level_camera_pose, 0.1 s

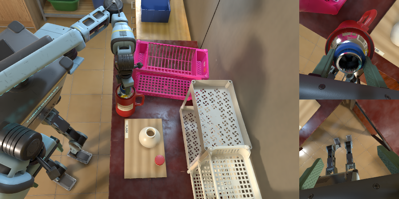R -252 726 186, 0 100 0, -43 0 -90, 110. L -40 990 667, -1 100 1, 39 1 -92, 56. Base. Camera 1211, 8 85 52, 100 -9 0
R437682297500600500457500410110 L490748417499600501539501408056 B500500500

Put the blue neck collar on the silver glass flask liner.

L490748417499600501539501408046
